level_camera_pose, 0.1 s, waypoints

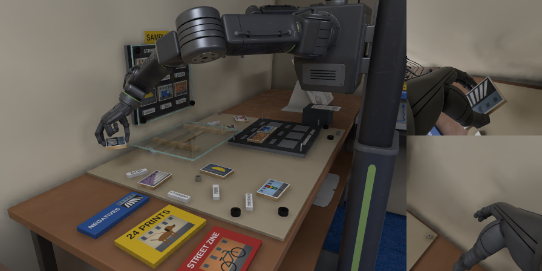R 140 100 1466, 0 100 0, -85 0 53, 81, tips 13 -11 103, 20 89 104, 5 90 105, -8 34 56, -18 32 51. L -268 292 829, 0 100 0, 94 0 34, 52, tips 12 -7 105, 20 -71 106, 5 -72 105, -9 -35 47, -18 -35 43. Base. Camera 394, -1 32 95, 100 2 0
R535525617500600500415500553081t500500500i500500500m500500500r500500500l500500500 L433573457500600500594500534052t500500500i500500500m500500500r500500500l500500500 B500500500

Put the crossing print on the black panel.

R535525616500600500415500553081 L433573457501600501594499534037t501489500i499507500m500505499r500501501 B433500500
